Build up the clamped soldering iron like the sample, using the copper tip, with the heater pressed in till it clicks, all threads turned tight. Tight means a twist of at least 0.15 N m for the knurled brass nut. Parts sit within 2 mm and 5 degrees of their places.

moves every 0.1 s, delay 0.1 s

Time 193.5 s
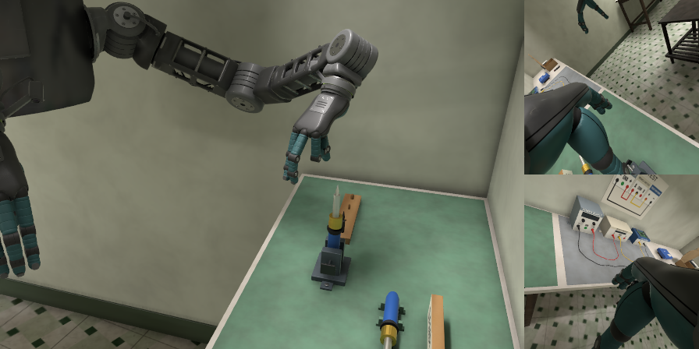C526 R423587383500600501553501415096t515488623i521606624m504606625r487607622e320556400 L521596462501600499562500578096t515512623i523394624m506394625r490460566e493583544

L479497501500491501500
L489499500
hold
L500499500500500500500
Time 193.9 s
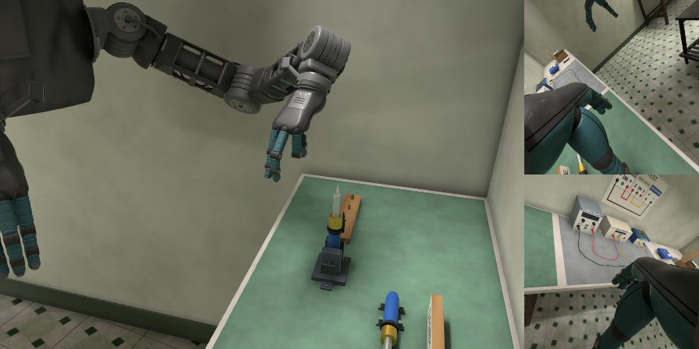C526 R423587383500600501553501415096t515488623i521606624m504606625r487607622e320556400 L513595462501600499553501585096t515512623i523394624m506394625r490460566e492586551

hold
hold
hold
hold
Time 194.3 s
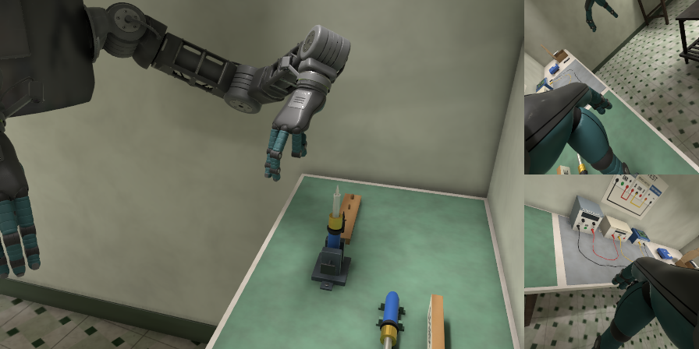C526 R423587383500600501553501415096t515488623i521606624m504606625r487607622e320556400 L514594462501600499553500585096t515512623i523394624m506394625r490460566e492586551

hold
hold
hold
hold
